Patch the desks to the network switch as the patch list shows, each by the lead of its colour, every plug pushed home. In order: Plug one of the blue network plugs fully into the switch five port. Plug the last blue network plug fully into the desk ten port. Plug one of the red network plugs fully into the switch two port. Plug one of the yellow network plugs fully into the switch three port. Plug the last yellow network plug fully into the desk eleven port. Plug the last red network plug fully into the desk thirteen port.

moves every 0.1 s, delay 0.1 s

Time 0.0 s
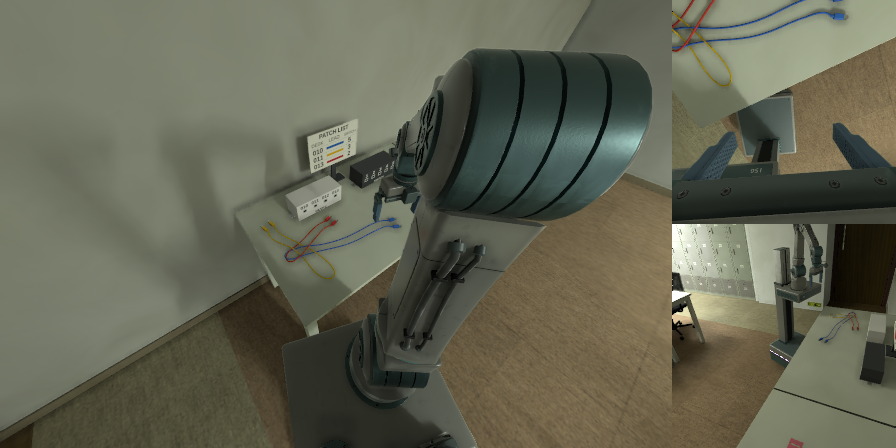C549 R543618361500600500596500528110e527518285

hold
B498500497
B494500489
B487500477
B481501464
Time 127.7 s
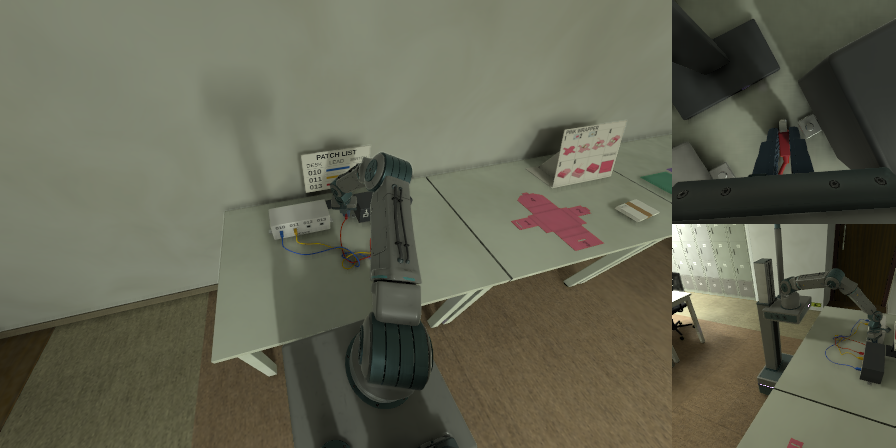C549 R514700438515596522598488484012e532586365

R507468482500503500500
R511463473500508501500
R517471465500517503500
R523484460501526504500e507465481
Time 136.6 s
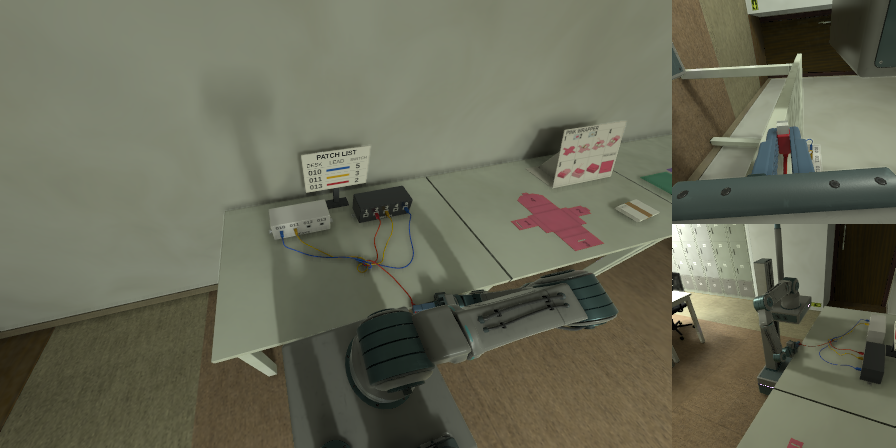C549 R568701322401516494484401496013e618608295

hold
R500500501501500492508
R500498501503500484500e498468496
R500494502505500474500
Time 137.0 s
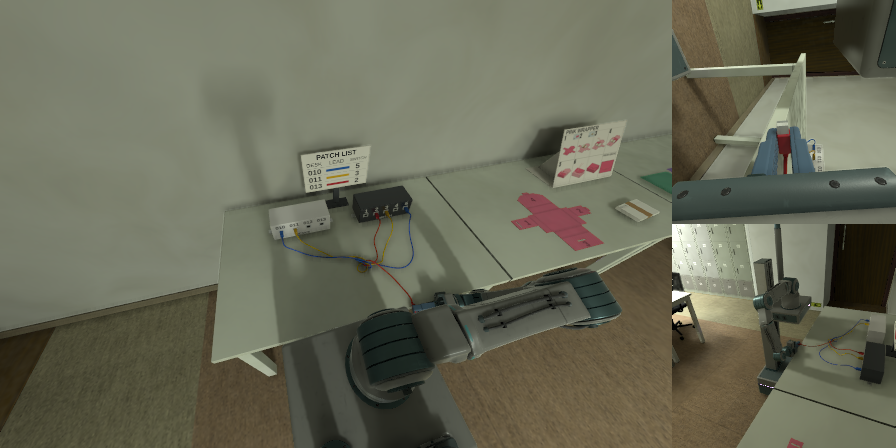C549 R568700322403523495477403495013e618607295

R500490503507499466500
R500490505507494459500
R499493507505489457500e458421529
R499498509502487461500e453438540
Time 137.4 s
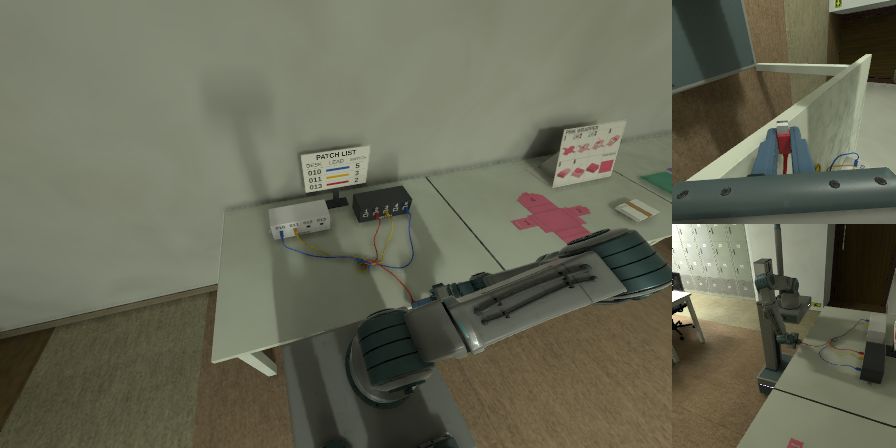C549 R568697323426568494434427484013e611578297

R500501509500486465500e449454548
R500502509499486468500e441465556
R499501508500489473500e439474554
R499501507501492478500
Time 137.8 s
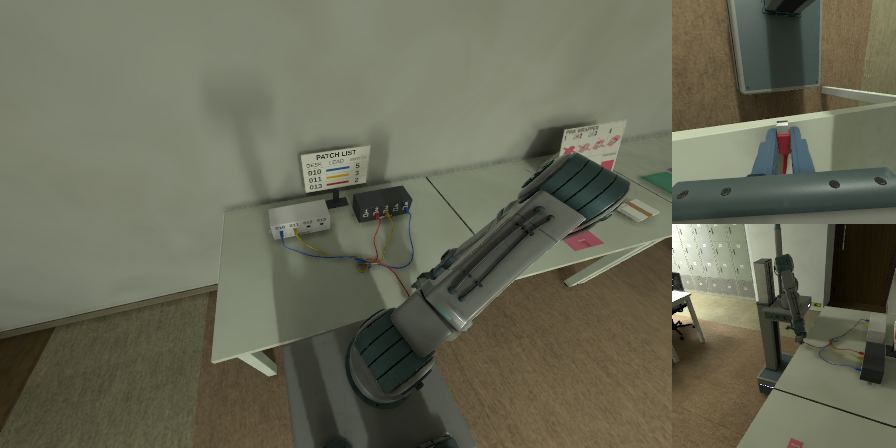C549 R568697327470594484412466468013e590557316

R500502506501493480500
R500502506500493480500
R499503507497494481500
R498508508492496485500
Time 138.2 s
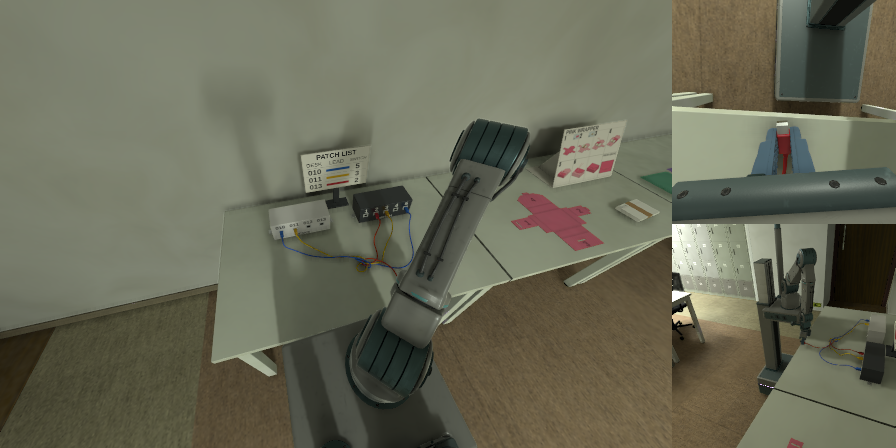C549 R568697330500599483409493458013e564552335

R499512507488498489500
R500511504487499492500
R500508501490499494508
hold
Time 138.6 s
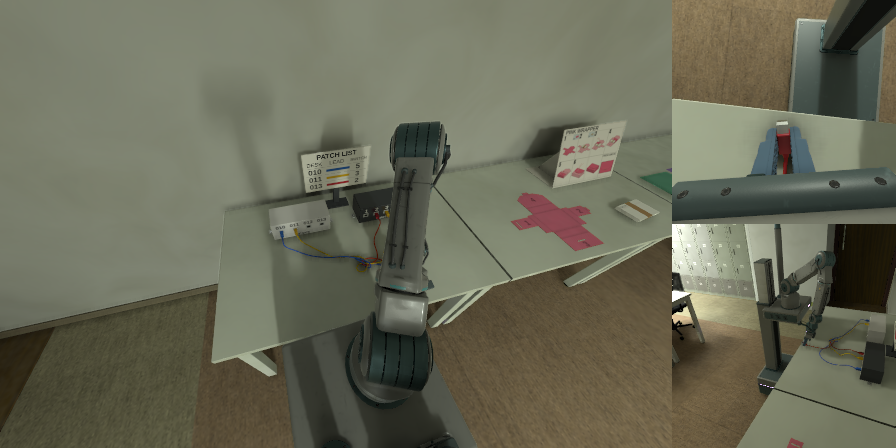C549 R568700332515594468410500456014e540559351

R500503501
R500492501
R496479502500496501500
R489467506501489501500
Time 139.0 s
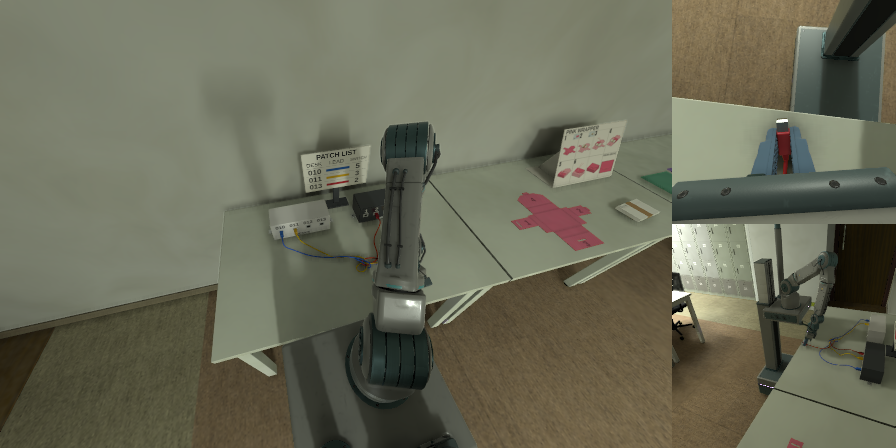C549 R568698332517593467411500455013e536560352

R481467512502479501500
R472478518502469502500
R467489522502462502500
R465493523502460503500
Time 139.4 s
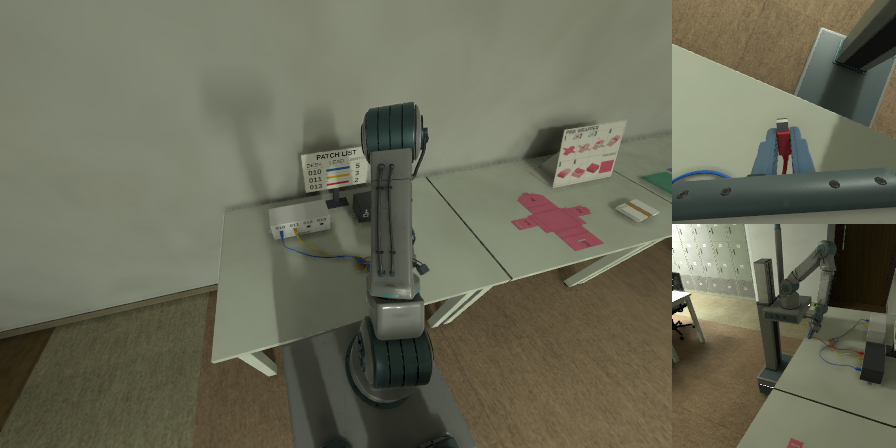C549 R558687338524594476431500427013e524548343

R464493523503460504500
R465493523502461504500
R464493524501461504500
R464494523500461504500
